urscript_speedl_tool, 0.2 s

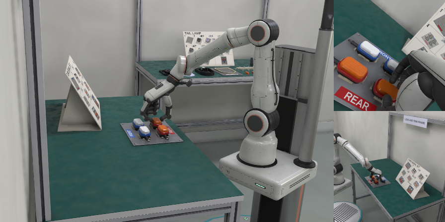R -23 627 1760, 0 100 1, -95 1 -30, 18, tips 24 38 155, 24 93 156, 9 62 105, -14 57 94, -30 55 85. Base. Camera 1459, 1 31 95, 100 -4 0

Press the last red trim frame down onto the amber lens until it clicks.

speedl(in_tool([0.000, 0.000, 0.000, 0.00, 0.00, 0.00]), a=5)
rq_move(233)
set_thumb([0.005, 0.023, -0.005])
set_index([0.006, -0.022, -0.001])
set_middle([0.000, 0.000, -0.019])
set_ring([0.000, 0.000, -0.016])
set_little([0.002, 0.000, -0.015])
set_base([0.000, 0.000, 0.00])
